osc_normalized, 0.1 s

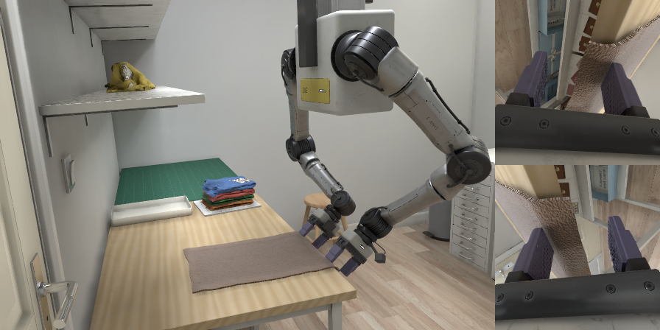R 68 -113 -10, 76 0 -65, -65 1 -76, 63. L 69 103 -9, 76 0 -65, 65 0 76, 62. Base. Camera 608 1152 576, -24 -95 -22, -96 26 -6

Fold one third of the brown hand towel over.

[0.007, -0.003, 0.006, 0.005, -0.064, 0.000, -0.29, 0.011, 0.005, 0.009, 0.000, -0.066, 0.001, -0.28, 0.000, 0.000, 0.000]
